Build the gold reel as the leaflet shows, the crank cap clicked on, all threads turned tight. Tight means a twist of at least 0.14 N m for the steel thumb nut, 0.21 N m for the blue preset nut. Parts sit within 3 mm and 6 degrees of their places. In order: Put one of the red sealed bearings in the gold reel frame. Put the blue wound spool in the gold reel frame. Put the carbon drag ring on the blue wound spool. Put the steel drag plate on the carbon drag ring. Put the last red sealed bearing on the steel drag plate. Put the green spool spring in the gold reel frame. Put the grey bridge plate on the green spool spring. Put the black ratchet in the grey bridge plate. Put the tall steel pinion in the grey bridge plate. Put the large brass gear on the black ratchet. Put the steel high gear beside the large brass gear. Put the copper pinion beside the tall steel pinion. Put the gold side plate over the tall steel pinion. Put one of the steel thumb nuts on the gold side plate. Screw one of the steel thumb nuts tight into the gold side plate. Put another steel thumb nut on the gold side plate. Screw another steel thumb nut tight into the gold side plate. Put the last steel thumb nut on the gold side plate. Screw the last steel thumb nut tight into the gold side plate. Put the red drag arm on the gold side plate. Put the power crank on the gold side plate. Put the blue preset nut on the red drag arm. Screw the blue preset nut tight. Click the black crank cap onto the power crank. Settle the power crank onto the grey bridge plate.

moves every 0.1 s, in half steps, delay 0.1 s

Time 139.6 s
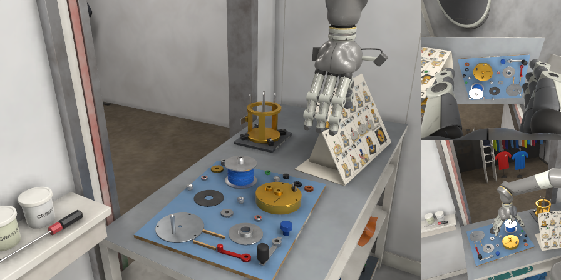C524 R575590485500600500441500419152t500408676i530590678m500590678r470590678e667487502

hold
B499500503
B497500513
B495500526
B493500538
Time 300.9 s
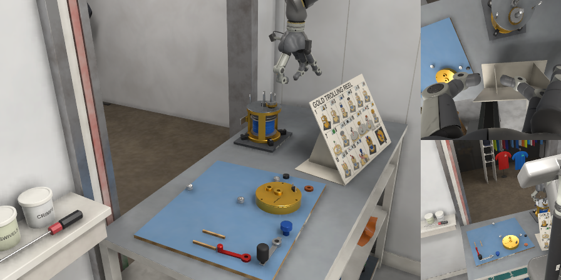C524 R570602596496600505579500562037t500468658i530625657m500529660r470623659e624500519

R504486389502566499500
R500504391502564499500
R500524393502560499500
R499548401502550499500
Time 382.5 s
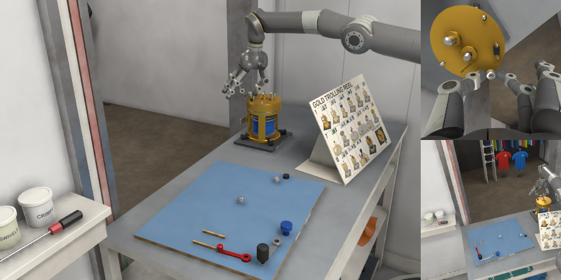C524 R539628651490599510404493473018t500478675i530599675m500520678r470599675e620562579

R498502501507434496500t500497500m500503500
R498502504508428493500
R498500501508426493500t500498500
R500500500508426493500
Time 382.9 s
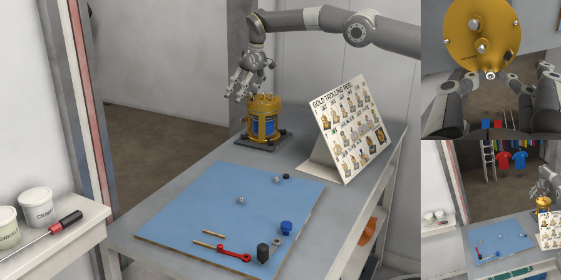C524 R538628651489599510429499429024t500476675i530599675m500523678r470599675e620557579

R503500501508432493500t500501500
R501500502505460497500t500501500
R500502500502488499500m500501500
R500502500t500501500
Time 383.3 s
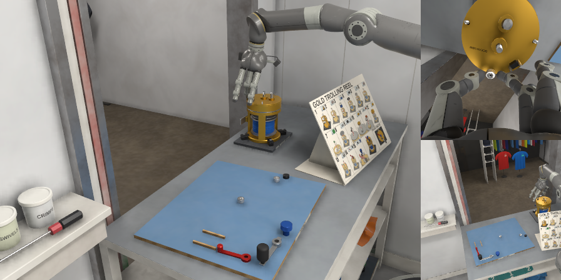C524 R538627651488599510462505408024t500476675i530599675m500523678r470599675e621556579

hold
hold
Rt500501501i500525482m500497500r500526482
Rt500502501m500496500
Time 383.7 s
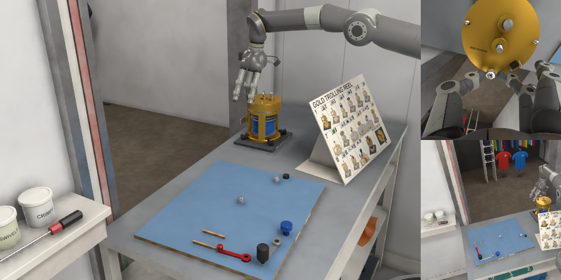C524 R538628651488599510462505408023t500476675i530600674m500523678r470600675e621556579

Rt500503501i500520485m500495500
Rt500499500m500496500
Rt500501500m500499500
Rt500503499i500498502m500495498r500500499
Rt500507498i500493506m500491497r500496503
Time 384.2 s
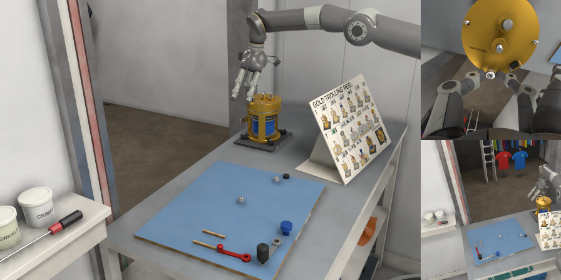C524 R538628651488599510462505408020t500476676i530624657m500520678r470623658e621556579

Rt500508497m500489496r500492506
R500500500500502500500i500492506r500493506
R500500500498522501500t500508498i500492506m500489496r500495503
R500500500496546505500i500492506r500497502
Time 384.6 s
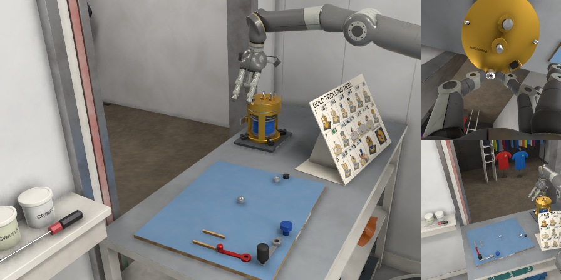C524 R538628651489599510461505408017t500478675i530617663m500519677r470612668e621556579

R500500500492570507500i500492505r500497502
R500500500489588509500i500492505r500494504
R500500500491598508500i500492505r500495503
R499500498491598505500i500492505m500488496
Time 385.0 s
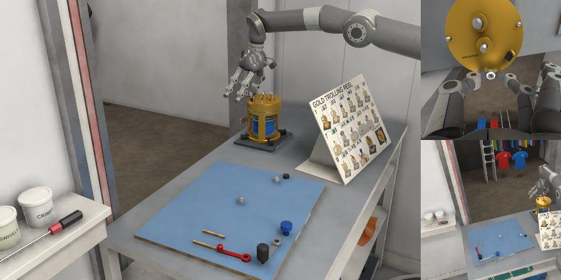C524 R538628651489599510422497438016t500479675i530607670m500519678r470608670e620557579

R497502499493570504500
R497502499t500506498i500496502m500487495r500498501
R499502498498504501500
Rr500497501
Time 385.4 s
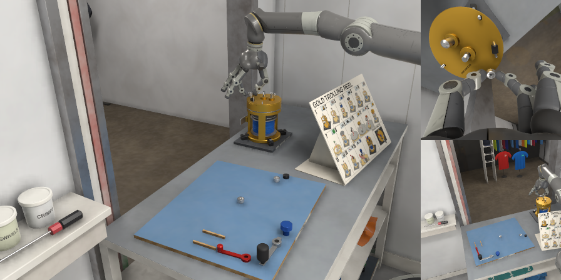C524 R539627651492599511402493484016t500479675i530600675m500519678r470604672e619563580

Ri500498500r500497501
Rt500505498m500488495r500498501
Rt500502499i500501500m500495498r500501500
R497502499501496502500t500499500m500501500
R497502499501482502500t500498500m500502500
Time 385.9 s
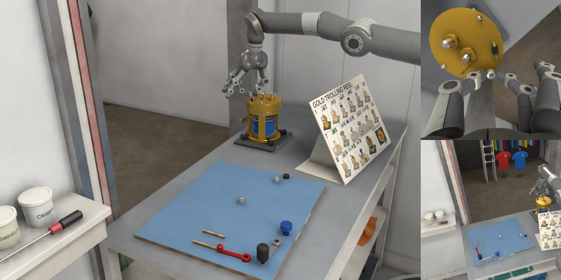C524 R539627651492599510402494484017t500479675i530597675m500519678r470601674e619564580

R499502498503468501500t500497500m500503500
R498502501504450500500t500497500m500503500
R498502501507434496500
R499502503509428495500t500497501
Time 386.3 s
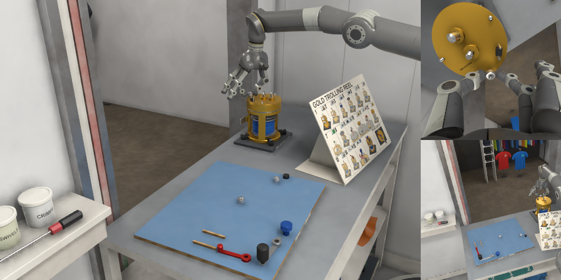C524 R538627650489599510408494461022t500477675i530599675m500522678r470602674e620557579

R499500503508428493500
R500500500508428493500
R501502502508428493500i500508495m500501500r500508495
R502500499506450494500i500511493r500510493
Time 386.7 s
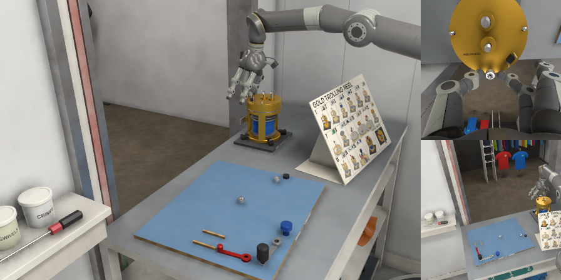C524 R538628651489599510442502418025t500474676i530599675m500523678r470602674e621556579

R500500500503480498500t500501500i500510494r500509494
hold
Rm500502500
Ri500512491m500499500r500512491
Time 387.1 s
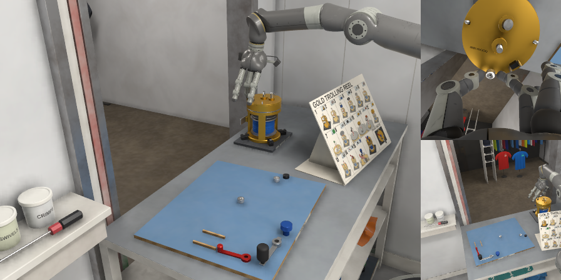C524 R538627651488599510462505407025t500475676i530610668m500523678r470612667e621555579

Rt500504500i500514489m500496500r500513490
hold
Rt500504500m500496500
Rt500499500m500496500
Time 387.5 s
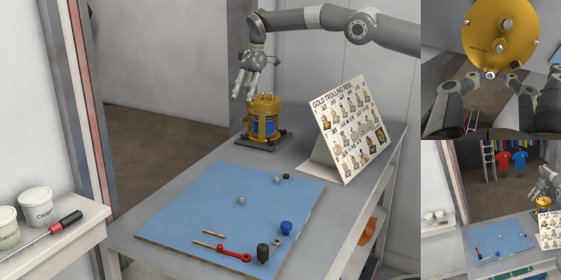C524 R538628651488599510462505408020t500477676i530623659m500521678r470624658e621555579

Rt500501500m500498500
R500502500t500504499i500497502m500494498r500499501
Rt500508497i500493506m500490496r500495505
Rt500509497i500492506m500489496r500490508
R500500500498516501500t500509497i500492506m500489496
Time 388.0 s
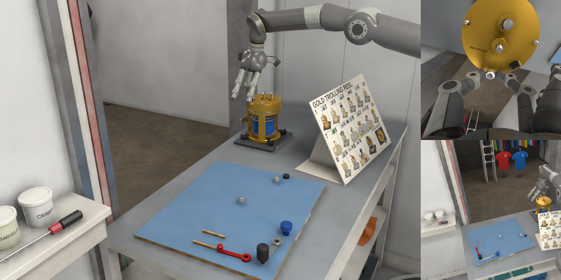C524 R538628651488599510462505408017t500478676i530621660m500519678r470622659e621555579

R500500500495540503500i500492506r500492506
R500500500492564507500i500492505r500492505
R500500500491584508500i500492505r500492505
R500500500491594508500i500492505r500492505
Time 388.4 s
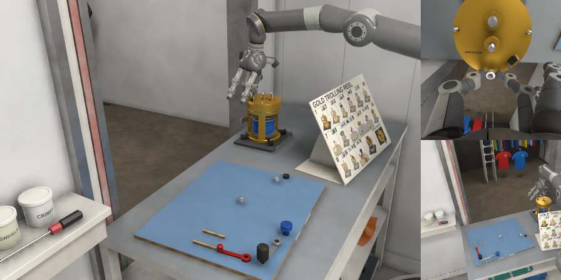C524 R538628651489599510437501422017t500479675i530611668m500519677r470611668e621556579

R499500498491598508500i500492505m500488496r500492505
R499500498491580505500t500507498i500492505r500492504
R499502498495542503500i500493504
Rr500496502
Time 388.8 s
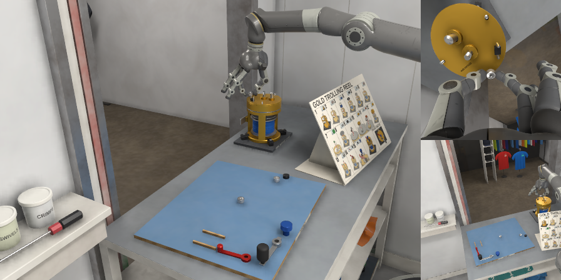C524 R539627651491599511402493479016t500479675i530601674m500519678r470601674e620561579

R498502497500500500500i500498501m500487495r500496502
hold
hold
R497502499500496500500t500504499m500493497
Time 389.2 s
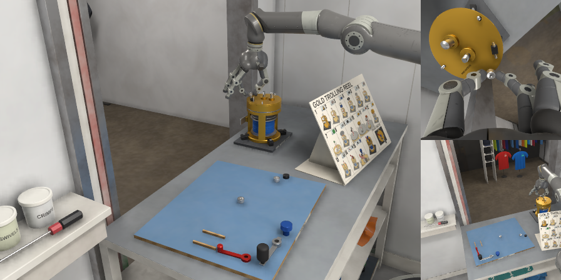C524 R539627651492599511401494485016t500479675i530597676m500519678r470596676e619562579

R497502499500492500500t500501500m500499500r500501499
R497502499501478502500t500499500m500501500r500502499
R498502501503462501500t500497500m500503500
R500502500504444500500t500496500m500504500r500501500
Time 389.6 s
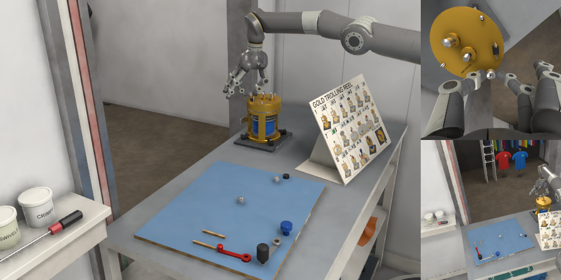C524 R539627651491599511403494477018t500479675i530597676m500520678r470596676e620561579

R498502501507432496500m500503500
R498502501509428495500
R498502501508426493500
R501500502509426492500t500499500
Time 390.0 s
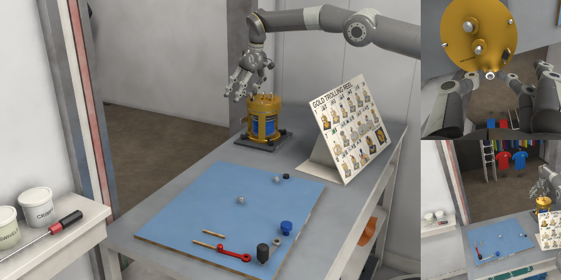C524 R538628650489599510424498435025t500475675i530597676m500523678r470597676e621556579

R501500502508434493500
R503500501504460495500
R500502500502486499500t500501500
Rm500501500
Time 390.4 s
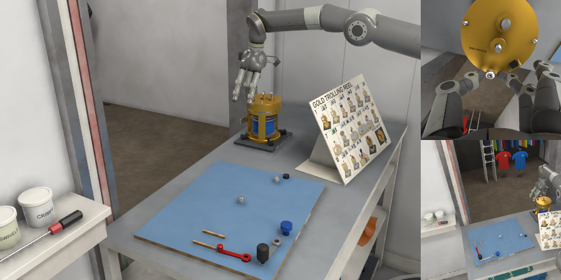C524 R538627651489599510462505408025t500474675i530597676m500523678r470597676e621556580

hold
Rt500502501i500528481m500496500r500528481
Rt500503501
Rt500504500m500496500
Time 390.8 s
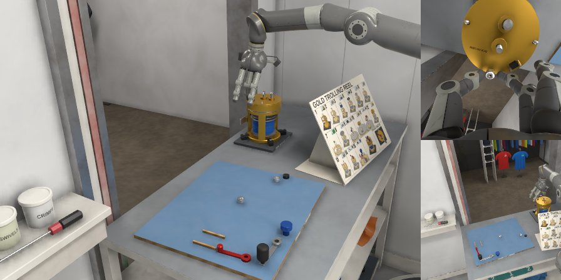C524 R538628651488599510462505407024t500475675i530604672m500523678r470604672e621555579

Rt500499500m500496500
Rm500499500
Rt500504499i500499500m500496499r500499500
Rt500508497i500496503m500492497r500496503
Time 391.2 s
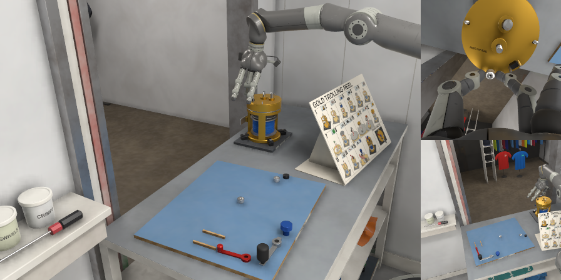C524 R538628650488599510462505408020t500476676i530625657m500519678r470625657e621555579

Rt500510497i500493506m500488496r500493506
R501500502500504500500i500492506r500492506
R500500500497524502500i500492506r500492506
R500500500496546505500i500492506r500492506
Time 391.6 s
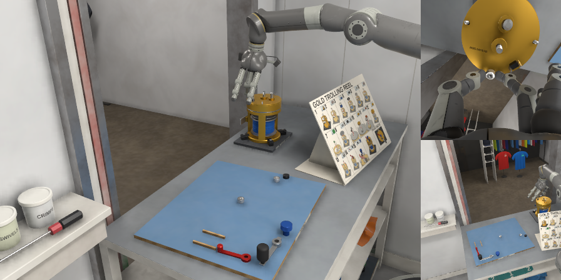C524 R538628651489599510461505408017t500478675i530618663m500518677r470618662e621556579

R500500500492570507500i500492505m500489496r500492505
R500500500489588509500t500507498i500492505r500492505
R498500501491596508500i500492505r500492505
R500500500491598505500i500492505r500492505
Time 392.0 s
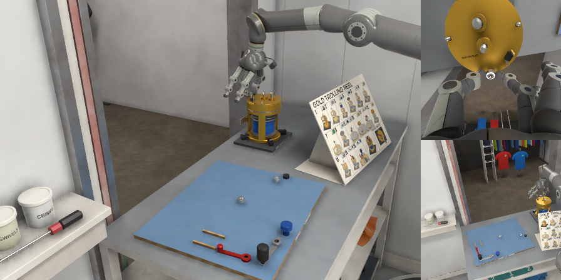C524 R538628651489599510422497438016t500478675i530608669m500518678r470608669e621556579

R499502498493570504500i500492505m500488495r500492504
R499502498497530502500i500494503r500493504
R499502498r500494503
hold
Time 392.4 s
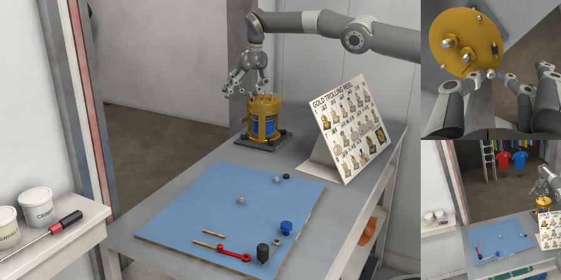C524 R539627651492599511401494484016t500479675i530599675m500519678r470599675e619562579

Ri500498501m500487495
Rt500505498i500498501m500488495
R497502499498496501500t500502499i500499500m500495498
R497502499500494500500t500499500i500501499m500501500r500501500
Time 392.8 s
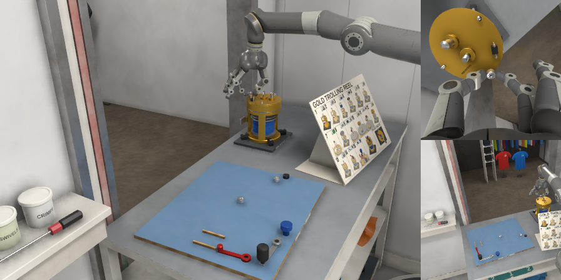C524 R539627651492599511401494484016t500479675i530596676m500519678r470595676e619563579

R497502499501484502500t500498500m500502500
R500502500504468502500t500497500m500503500
R500502500504450500500t500497500m500503500
R498502501505436497500e501488497
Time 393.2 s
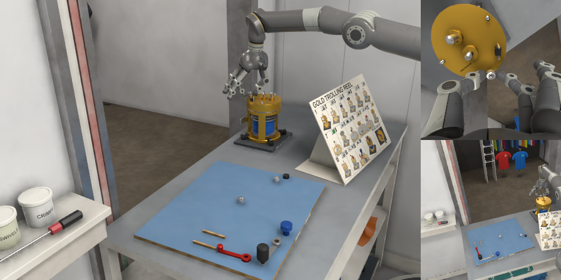C524 R539627650490599510406494467021t500477675i530597675m500522678r470596676e620558579

R498502504509428495500t500497501
R498500501508426493500
R500500500508428493500
R501500502508428493500i500502499m500501500r500501499
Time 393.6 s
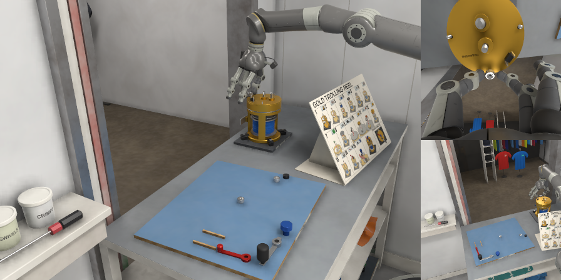C524 R538628650489599510437500423025t500475675i530597675m500523678r470596676e620557579

R501500502506450494500t500501500i500505498r500505497
R500500500503480498500
hold
hold
